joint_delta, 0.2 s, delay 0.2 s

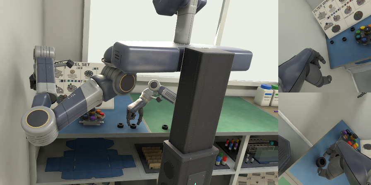R joints 43 30 -70 101 59 -86 -50, 383 -43 26, 0 0 -100, 2 100 0, 24, tips 15 19 124, 15 73 125, 6 43 74, -10 40 66, -21 39 60. L joints 102 69 -64 115 76 -84 5, 373 420 216, 0 1 -100, -100 0 0, 26, tips 15 -18 125, 15 -75 125, 7 -43 74, -10 -40 66, -22 -39 60. Torso joints 611. Base. Camera -666 556 613, 82 -48 -32, -47 -88 11

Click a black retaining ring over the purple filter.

R505492495495494505491479t500508500i500492500m500500500r500500500l500500500 Lt500500500i500501500m500500500r500500500l500500499 B500500500
